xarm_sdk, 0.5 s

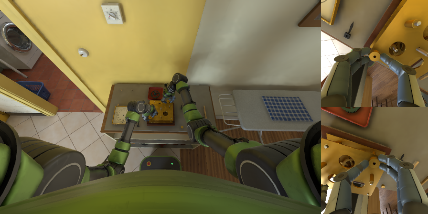R 573 -60 118, 1 -1 -100, 39 -92 2, 22, tips 0 -22 146, 12 17 147, -12 18 147. L 436 77 119, -1 1 -100, 48 -88 -2, 23, tips 0 22 145, 12 -19 147, -12 -18 147. Base. Head 0 63. Camera 97 0 953, 45 0 -89, 0 -100 0
right.set_servo_cartesian([573.0, -59.9, 117.6, 179.1, 0.0, 22.9])
right.set_gripper_position(147)
right.move_thumb(0.0, -21.7, 145.6)
right.move_index(11.5, 16.8, 146.8)
right.move_middle(-11.5, 17.5, 146.7)
left.set_servo_cartesian([436.2, 76.9, 118.8, -179.0, 0.4, 28.6])
left.set_gripper_position(155)
left.move_thumb(0.0, 21.6, 145.0)
left.move_index(11.5, -18.5, 146.5)
left.move_middle(-11.5, -18.5, 146.8)
base.move(0.0, 0.0, 0.0)
head.move(0.0, 63.0)

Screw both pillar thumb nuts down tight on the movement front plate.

right.set_servo_cartesian([572.5, -58.9, 118.5, 179.8, 0.2, 34.4])
right.set_gripper_position(14)
right.move_thumb(0.0, -10.0, 142.5)
right.move_index(11.5, 6.7, 143.8)
right.move_middle(-11.5, 8.7, 144.6)
left.set_servo_cartesian([436.8, 76.0, 120.0, -179.8, -0.1, 39.8])
left.set_gripper_position(17)
left.move_thumb(0.0, 14.2, 143.2)
left.move_index(11.5, -11.7, 144.9)
left.move_middle(-11.5, -10.7, 144.7)
base.move(0.1, 0.1, 0.0)
